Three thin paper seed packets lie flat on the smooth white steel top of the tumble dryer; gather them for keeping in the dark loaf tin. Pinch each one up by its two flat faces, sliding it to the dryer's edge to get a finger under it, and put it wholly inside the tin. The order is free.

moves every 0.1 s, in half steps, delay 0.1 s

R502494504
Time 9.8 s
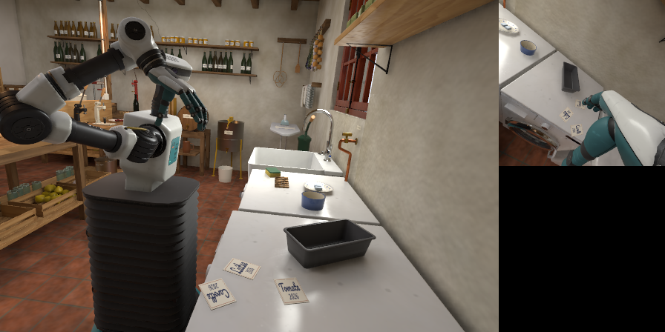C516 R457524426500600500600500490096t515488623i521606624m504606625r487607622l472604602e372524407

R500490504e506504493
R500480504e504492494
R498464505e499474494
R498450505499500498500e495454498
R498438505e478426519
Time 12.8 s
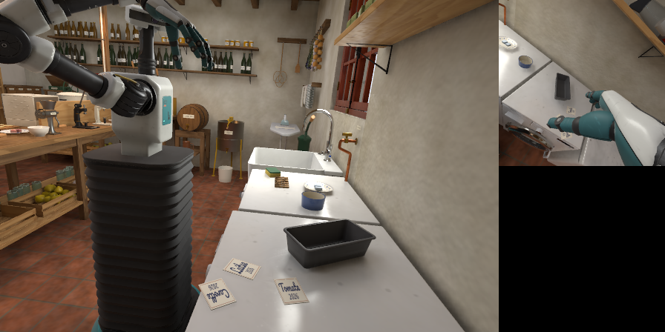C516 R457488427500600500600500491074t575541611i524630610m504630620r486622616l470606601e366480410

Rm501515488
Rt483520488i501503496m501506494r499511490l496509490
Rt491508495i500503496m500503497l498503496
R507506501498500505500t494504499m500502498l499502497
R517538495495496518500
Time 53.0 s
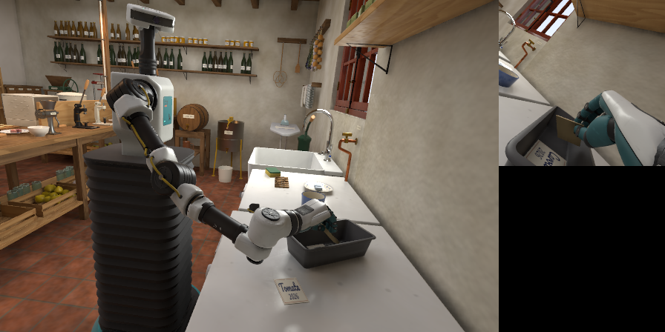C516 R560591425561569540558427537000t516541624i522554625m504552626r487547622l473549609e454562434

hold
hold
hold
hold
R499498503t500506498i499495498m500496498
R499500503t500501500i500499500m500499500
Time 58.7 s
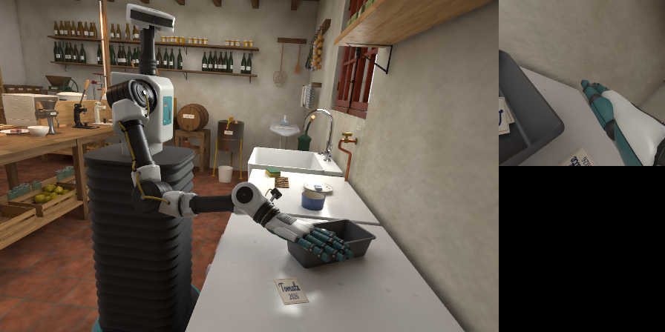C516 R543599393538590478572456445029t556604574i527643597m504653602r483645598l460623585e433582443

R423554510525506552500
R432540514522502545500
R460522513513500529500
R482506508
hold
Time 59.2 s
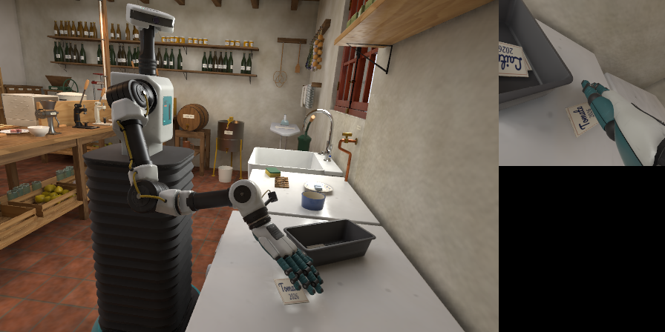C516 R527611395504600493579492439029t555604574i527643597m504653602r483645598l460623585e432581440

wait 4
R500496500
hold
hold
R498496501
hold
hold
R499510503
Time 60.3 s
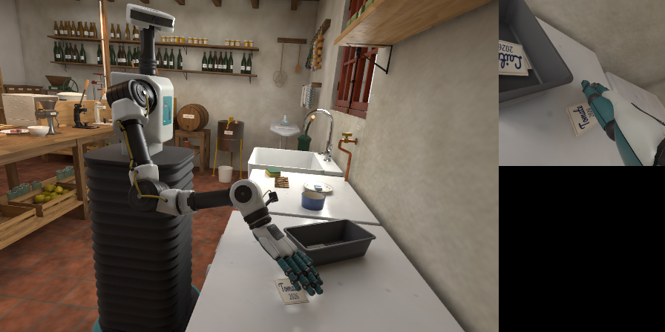C516 R528611395503600493579493439029t555604574i527643597m504653602r483645598l460623585e432581440

R500522504
R499536507500502500500
R499538507
R499538507
R498530505
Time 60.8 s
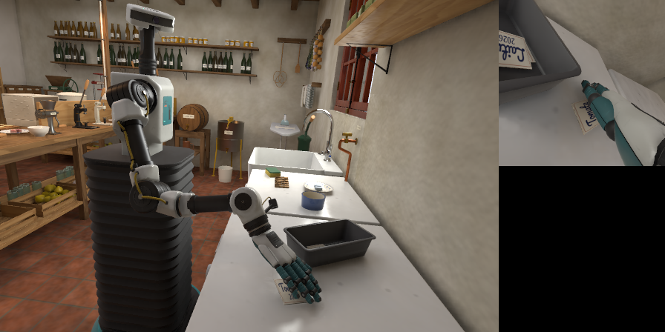C516 R528617395503600493578493438029t555604574i527643597m504653602r483645598l460623585e432582442

R488516512
R477510521
R461506535r500497503
R448504545m501496505
R432504558r500497502
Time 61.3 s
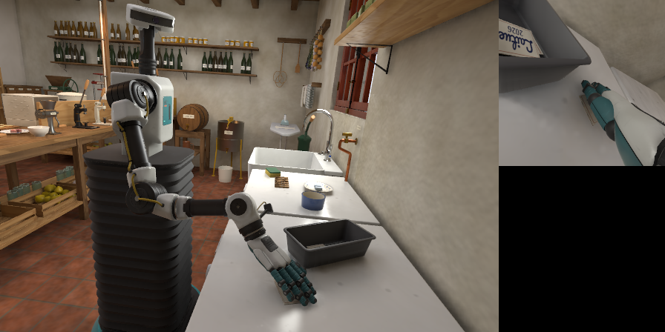C516 R524620398505600492578491438032t555604574i527645595m504657598r483646597l460623585e427585444

R421504565i500498502m501495506r500500499
R415506570m500494507
R416504572i500498503r500499500
R416504572m500493508r500500501
R416504572m500493509
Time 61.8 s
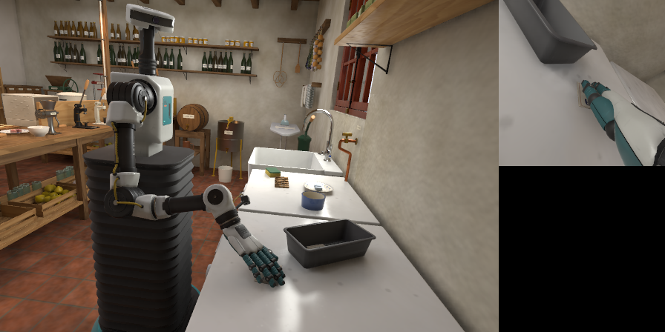C516 R507621412505599491578490438032t555604574i527644596m505656598r482645597l460623585e408591448

R415506570m500492509
R417506569
R426506561i500497503m500491510
R436506554m500492509
R451506543i500498502m500491510
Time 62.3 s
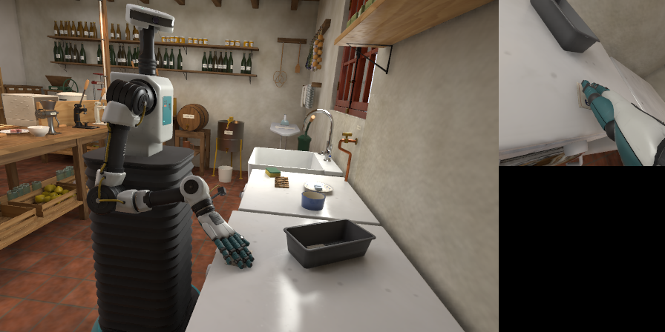C516 R488620428506599491578490438031t555604574i527644597m504655600r482645597l460623585e389593460

R462506532m500492509
R478506519i500499501m500491509
R489502509
R499484503m501491510
R503460501m501490510
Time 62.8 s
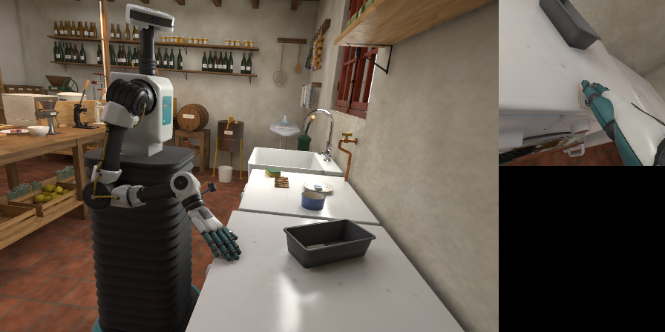C516 R480620433506599491578490438030t555604574i527643597m504655600r483645598l460623585e382593467

R507426497
R507406497i500501499m500498502
R506426499m499506494
Rm499507493
R501494502m500506494
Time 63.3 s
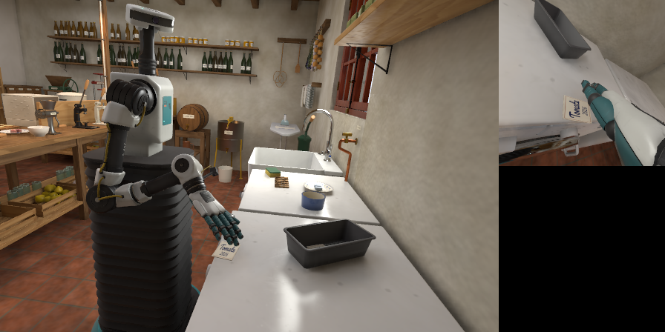C516 R481605433504600493578492438027t555604574i527643597m505649607r483645598l460623585e389593462

Rm500503497
hold
R503504503500498500500
R511516504500496500500
R516530506500492500500
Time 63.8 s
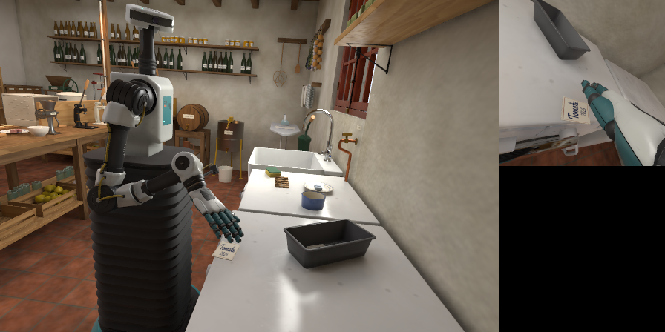C516 R481605433504600493578493438030t555604574i527643597m504653602r483645598l460623585e389593462

R520540506500490500500
R516546506501492502500
R511548504500494500500
R503546503
R501542502
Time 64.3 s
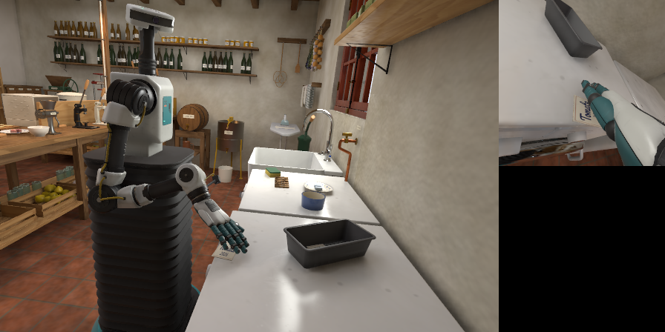C516 R485615434503600493582494443030t555604574i527643597m504653602r483645598l460623585e388593464

R496528506
R488516512
R479508518
R472504521
R470504522i500498502m501495506r500499501
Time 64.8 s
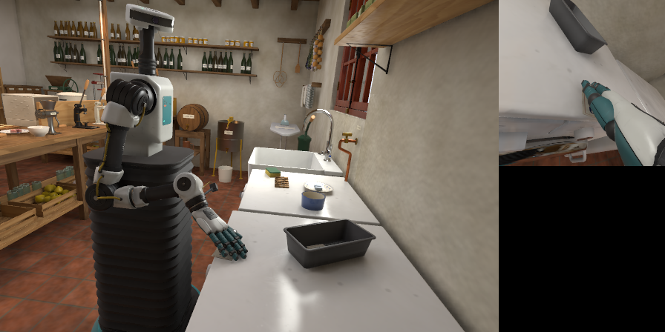C516 R483621435505600492582491444032t555604574i527645595m504657597r482646596l460623585e384593467

R472504521i500498503
R479504518i500497503m500494507
R488504512m500493508r500499500
R495492504i500497503m500493508
R500472500m500492509r500499501
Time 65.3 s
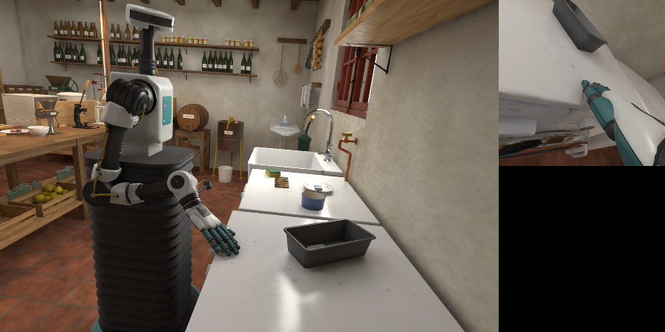C516 R478621438506600492582491444032t555604574i527644596m504656598r482645597l460623585e379592473

R505440498i500498503
R510408498i500501500m500495506
R508412499i500501499m500502498
R504448500m500504495
Ri500501499m500504495
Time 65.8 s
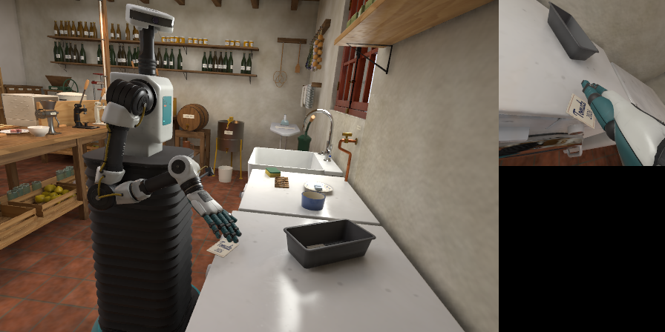C516 R479605438504600493582493444028t555604574i527643598m504650606r482645598l460623585e387594468

hold
Rm500501499
Ri500499500
hold
R503498503
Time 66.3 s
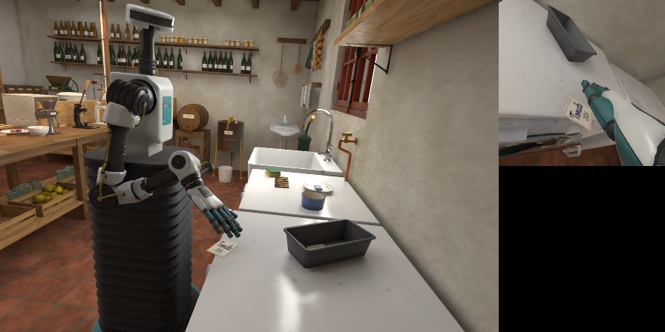C516 R479605438504600493583493444030t555604574i527644597m504653602r482645598l460623585e387594468

hold
R503498503
hold
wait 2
Rt504498501i500499502
Rt519481512i498491511m500494507r500498502l500500501
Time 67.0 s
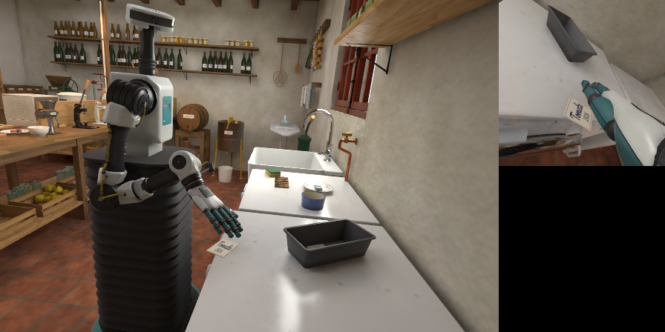C516 R479605438504600493582493444029t555604574i527643597m504653602r482645598l460623585e387594468

Rt522452530i496478520m500481516r502489510l502497504
Rt500424545i495470523m500468519r504476519l506491510
Rt457409540i496471517m500464515r504470519l508489512
Rt445428522i498483508m500474508r503479512l509487511
Rt457457505m500484504r502484506l506492507
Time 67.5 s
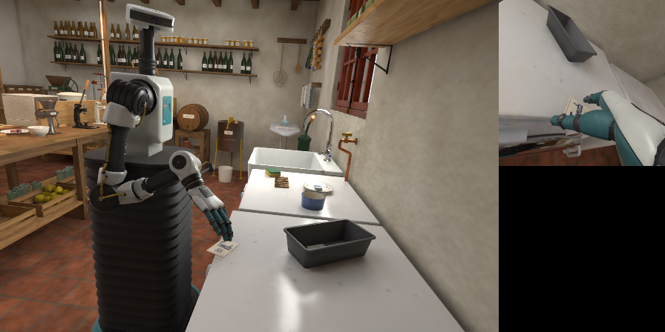C516 R479605438504600493583493444087t540507626i521605624m504613624r487615619l468612597e387594468

Rt481480497r501492503l504493505
Rt492492498
R513494501496494495500t493511500i500491500m500487500r500487501l501489506
R536488497488480483500t495511501r500488500
R555482496482468473500t497514500i500491499m500489499r500489500l501493504
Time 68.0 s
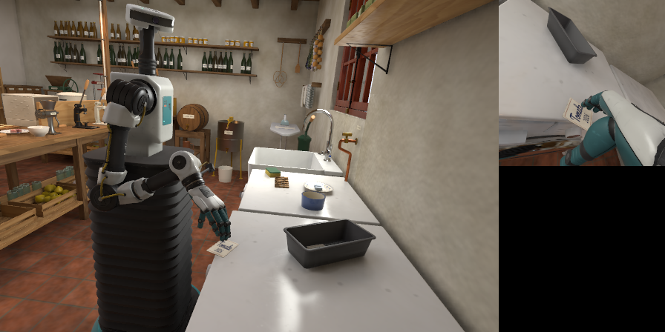C516 R482604437509599491585488448083t516498625i521594626m504597626r488598622l472598606e387594467

R561478500479462468500t499511500i500492499m500489500r500489500l501494503
R557476506480460465500t499512500i500489500m500488500r500488500l501488503
R549478511482462464500t500514500i500487500m500488500r500489500
R537482514485466470500t500512500i500488500m500488500r500488500l500487501
R527486517489474474500t500510500i500490500m500489500r500488500l500489500
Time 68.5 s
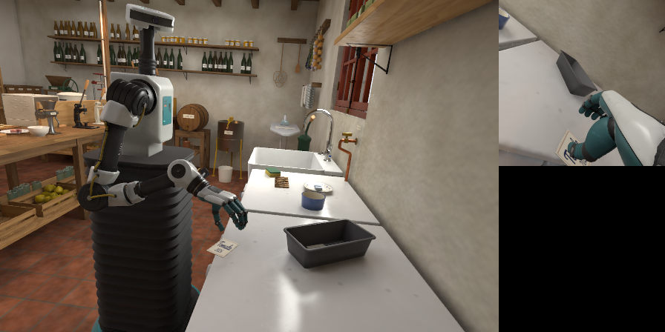C516 R496599438538591483589459479049t515516624i521578625m505580625r488582622l473583610e381591460

R519486518492476477500t500502500i500498500m500499500r500492500l500493500
R516488521493476475500t500501500i500497500m499496500l500498500
R511488526494472472500t500501500i500498500m500498500r500499500l500499500
R507488530495472469500t501509498i500494499m500495499
R501488528496474471500t500503500i500498500m500499500
